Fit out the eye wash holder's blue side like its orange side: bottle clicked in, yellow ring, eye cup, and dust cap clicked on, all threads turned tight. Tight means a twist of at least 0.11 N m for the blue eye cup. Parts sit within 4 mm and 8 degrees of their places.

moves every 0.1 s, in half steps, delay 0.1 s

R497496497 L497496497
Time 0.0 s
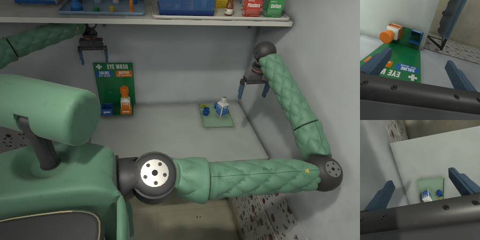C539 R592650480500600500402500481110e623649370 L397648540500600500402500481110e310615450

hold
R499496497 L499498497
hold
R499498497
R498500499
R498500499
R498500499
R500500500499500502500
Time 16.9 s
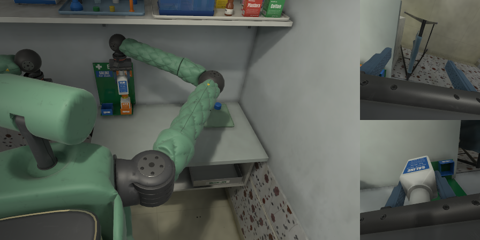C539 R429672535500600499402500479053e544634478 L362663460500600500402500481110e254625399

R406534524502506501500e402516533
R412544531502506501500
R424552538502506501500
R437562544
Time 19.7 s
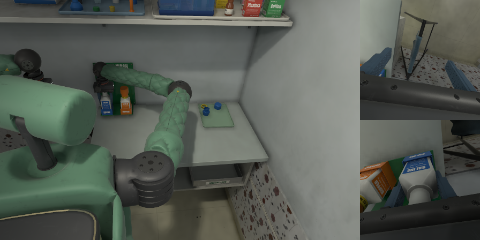C539 R399718551500600500401500487056e510654488 L362663460500600500402500481110e254625399

R503520499
R503518499498500499500
R503522497
R503524497
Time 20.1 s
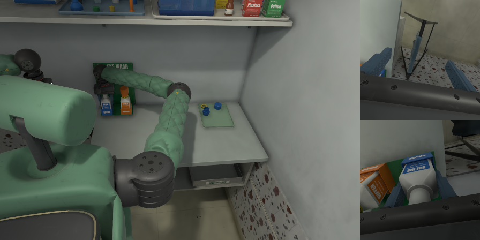C539 R399721551500600500401500487056e509657488 L362663460500600500402500481110e254625399

hold
hold
R505528498
R505534498
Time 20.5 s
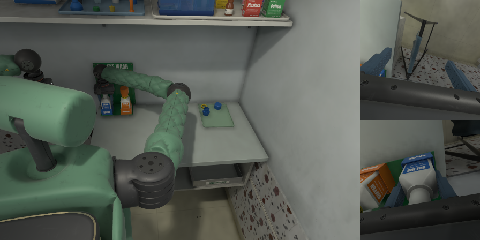C539 R399721551500600500401500487056e509657488 L362663460500600500402500481110e254625400

R505532498498500499500
hold
hold
R505522498
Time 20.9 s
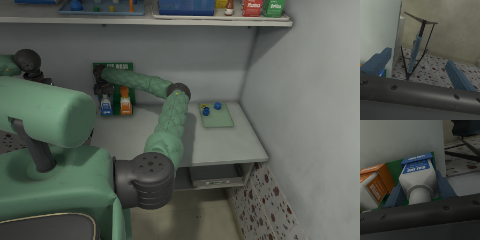C539 R399721551500600500401500487056e509658488 L362663460500600500402500481110e254625400

R505512498500500500500
R504502500e488498501
R503492499e489498500
R503490499e487504501
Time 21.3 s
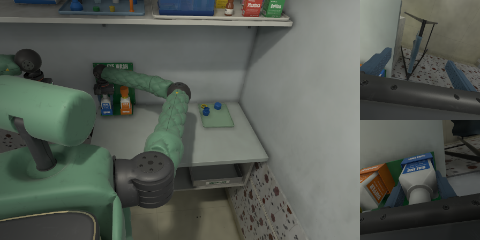C539 R399721551500600500401500487056e509656488 L362663460500600500402500481110e254624400

Re487506501
hold
hold
R504494500502500501516
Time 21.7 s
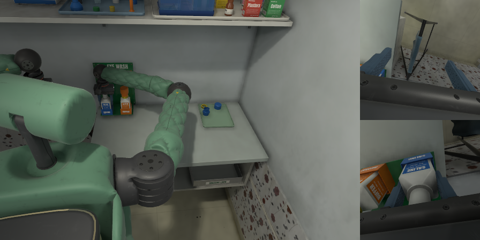C539 R399721551500600500401500487056e509657488 L362663460500600500402500481110e254624399

R504496500
hold
R503496499
hold
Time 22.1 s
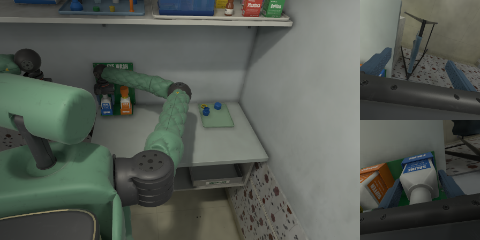C539 R399721552500600500401500487072e510657488 L362663460500600500402500481110e254624399

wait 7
R501496498
hold
hold
hold
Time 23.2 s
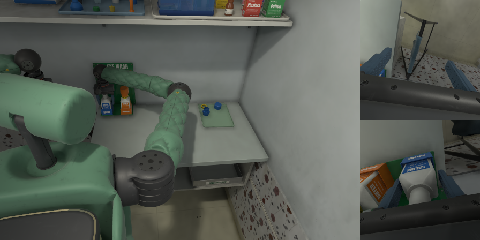C539 R399721551500600500401500487072e510657488 L362663460500600500402500481110e254624399

R502480496
R502460496
R503430499e488470503
R503404499e488456503
